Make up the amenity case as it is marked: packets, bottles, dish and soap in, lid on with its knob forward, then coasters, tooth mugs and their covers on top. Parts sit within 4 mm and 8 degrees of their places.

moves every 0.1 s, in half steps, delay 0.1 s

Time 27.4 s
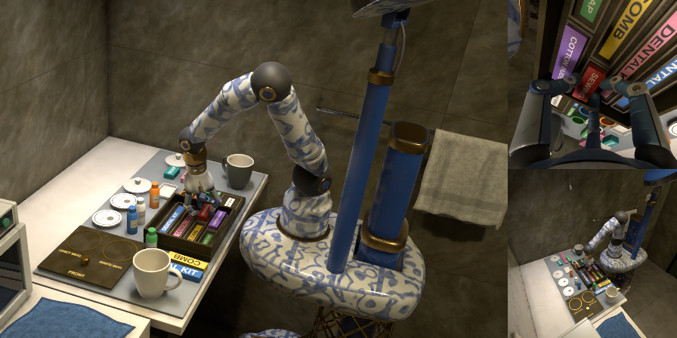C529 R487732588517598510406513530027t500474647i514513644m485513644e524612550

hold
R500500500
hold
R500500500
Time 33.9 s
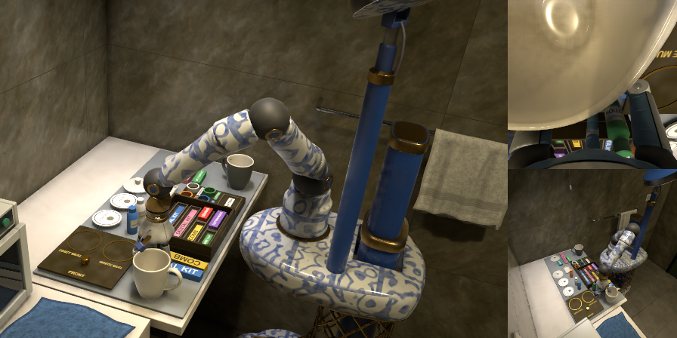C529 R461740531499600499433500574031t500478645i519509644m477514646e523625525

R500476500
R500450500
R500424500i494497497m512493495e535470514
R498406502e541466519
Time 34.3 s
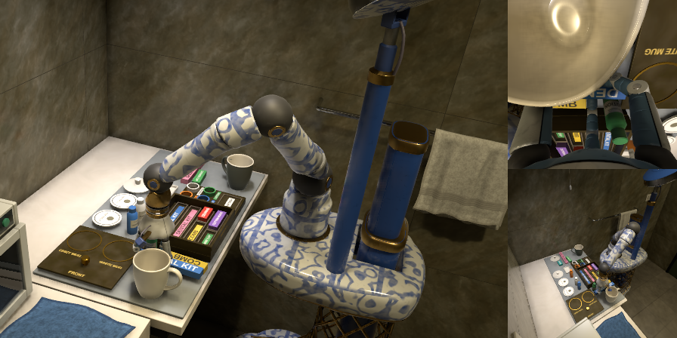C529 R461734531499600499433500574031t500478645i518509645m476514646e526622526

R500396504500496500500e540464527
R501398512502486500500i494500498
R502420528504466498500i494501498
R503446544506448496500
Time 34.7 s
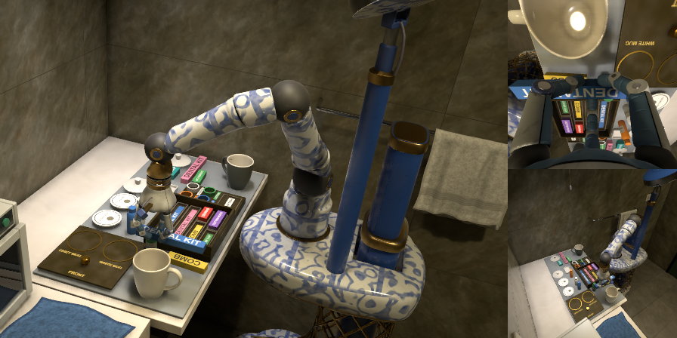C529 R461713533499600499429499571030t500478645i518507644m476514646e535614532

R503472552508440497500
R505490554510438499500i494502498
R505502552510438501500
R505508554508438501500
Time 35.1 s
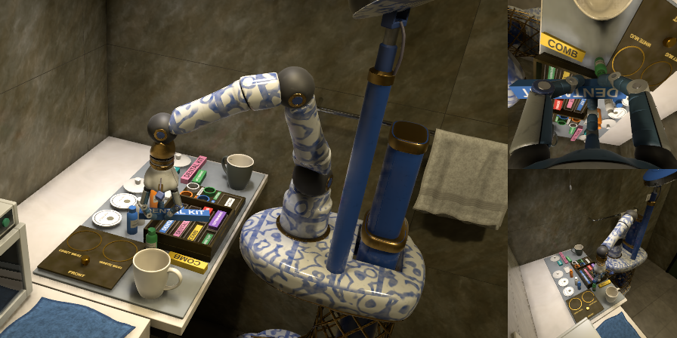C529 R462706543499600505407497536030t500478645i518507644m476514646e537609541

R507514553508438501500
R507516553508438503500
R507518553508438505500e506490524
R505520552508438505500
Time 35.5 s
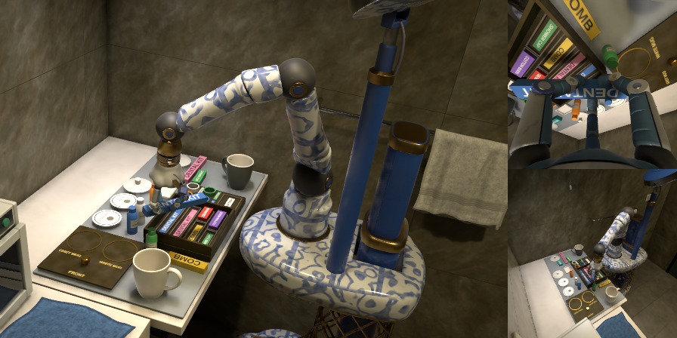C529 R463708555494599509401495489030t500478645i518508644m476514646e538607548

R505528552508436505500
R507538553506440504500
R507552547506450504500i493502499m511492496
R504562534504460504500
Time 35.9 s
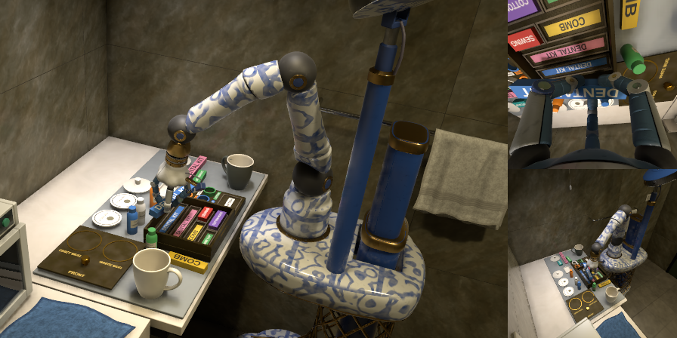C529 R464715566486599510416493446030t500478645i518508644m476514646e538605554

R503550518502478504500
R501532508
R500516502i495499498m512494495
R500508500500500500500
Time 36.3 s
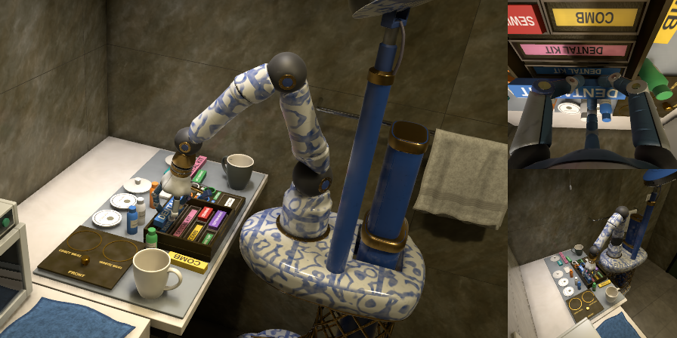C529 R464725571482598508428493431030t500478645i517508644m475513647e532607555

R500504500
Ri494500498
Rm511493496
hold
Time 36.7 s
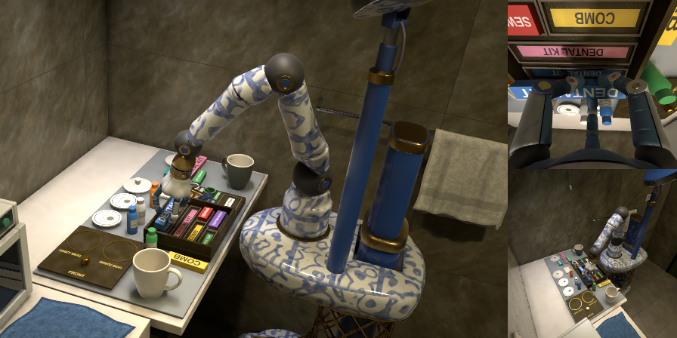C529 R464727571482598509428493431030t500478645i518507644m476514646e531607555

hold
R502506500502502504500i494501498
R504512500503502508500
R502518500504502506500
R502522500m511492495
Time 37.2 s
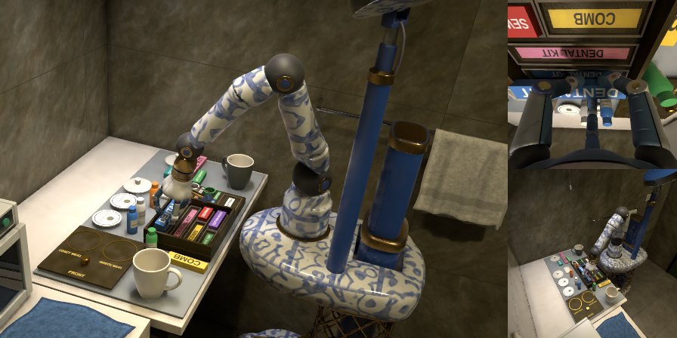C529 R465728571479597510427491432030t500478645i518507644m476514647e531607554

R500520498
R502512496i494501498
R502506494
R502506494
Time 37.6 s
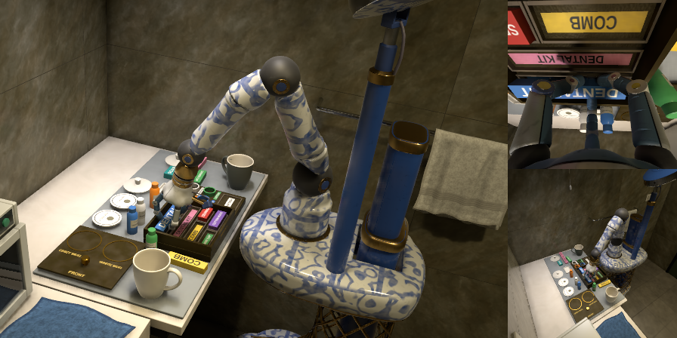C529 R465732571478597511427491432030t500478645i517507644m476513646e529609553

hold
hold
R500500500
hold
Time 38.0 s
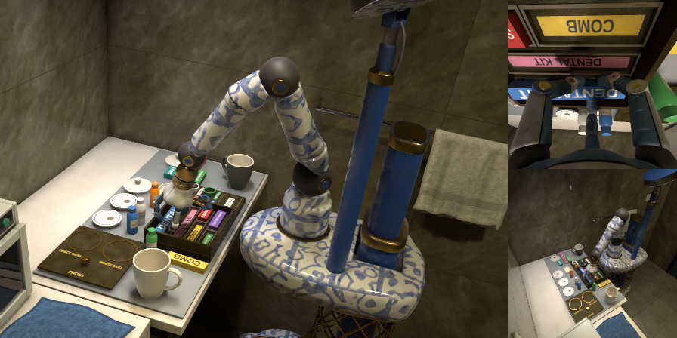C529 R465733570478597511427491432029t500479645i517507644m475513646e528609552

Rt500503499i496501499m509495497
Rt500501500i499501500m503498499
Rt500499500i501500500m500501500
Rt500498500i502501500m499500500
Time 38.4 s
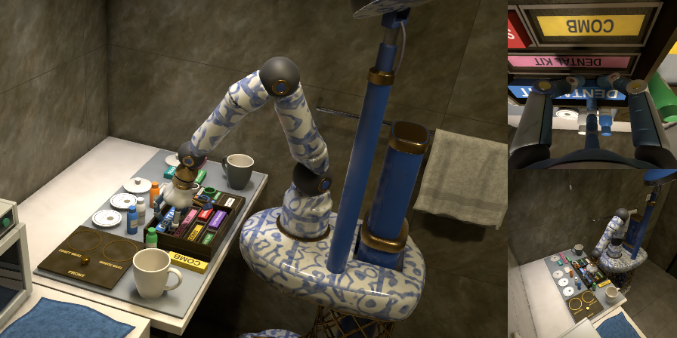C529 R465733570478597511427491432030t500478645i517507643m474513647e528609552

Rt500498500m499501500
Rt500497500i502502501m498501500
Rt500494500i506505501m495503500
Rt500492501i507506502m495504500
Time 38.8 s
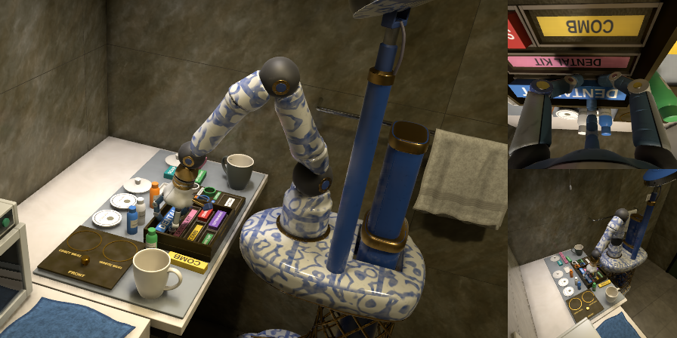C529 R465733570478597511427491432034t500476645i519508644m474514647e528609552

Ri507506502m494505500
Ri507506502
Ri508506503m494505501
Ri508506502m493505501
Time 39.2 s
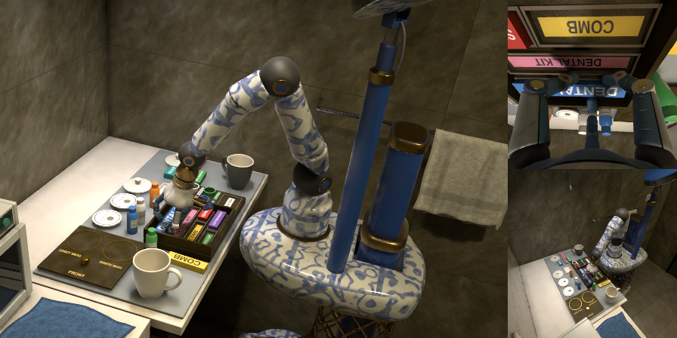C529 R465733570478597511427491432044t500468646i523513645m472515646e529609552

Ri508506503
Ri509506503m493505502
Ri509506503m493505502
R498502500i509506503m492505502
R496488500i510505503m492505502
R498472504500502500500i510505503m492505502
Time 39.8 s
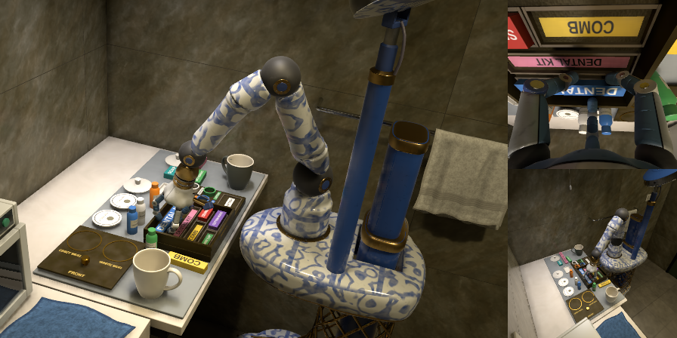C529 R465732570478597510427491432048t500468646i526516646m471517646e529608553

R501456520500514500500i501500500
R507450543498530498500t500498501i496497499m499501500
R514466565496546494500t500498500i495497498m505497499e512496503
R517488581496558494500m506496499
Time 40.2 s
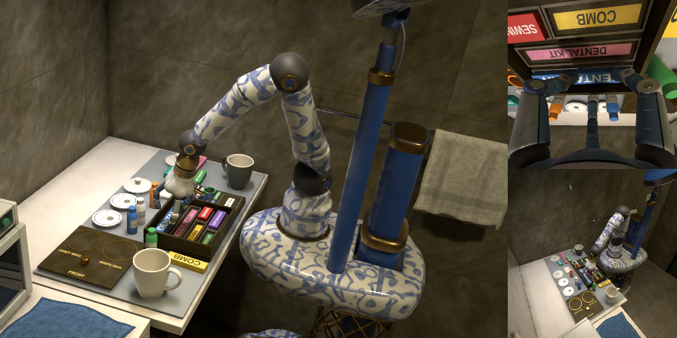C529 R466724575480597512420491440059t500468646i533519648m464521648e535606555

R516498587496562494500i498499499
R518500589494562494500m503498499
R520502591494564496500
R518502591494562498500m501499500
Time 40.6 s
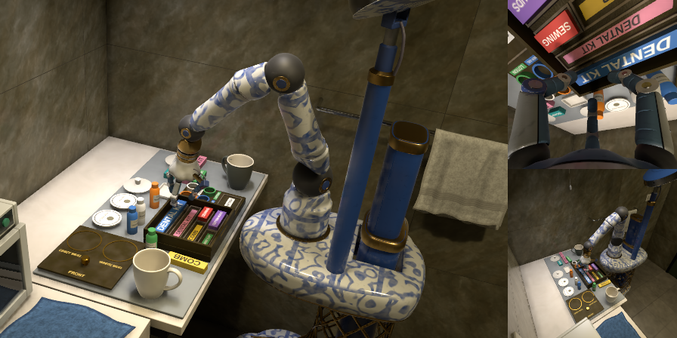C529 R470723593491599514402493481053t500466646i529517646m470518647e530607556

R518502589494562498500
R520500589494562498500
R518500589494562500500e450524523
R520500591492562499500e448528529
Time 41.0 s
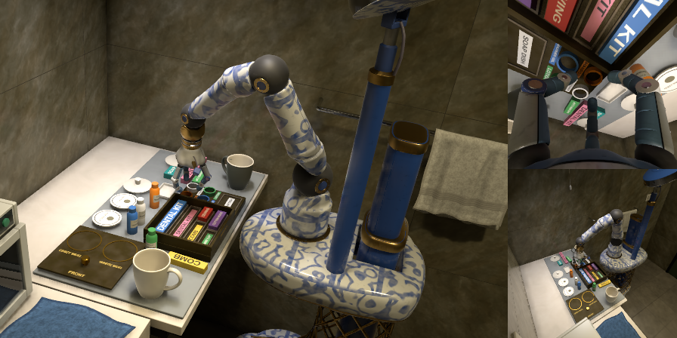C529 R475723612499599512404496528052t500466646i529517646m471517647e522611560

R520502591492562501500
R520502591494562504500
R520502589494562504500
R518504587494560504500
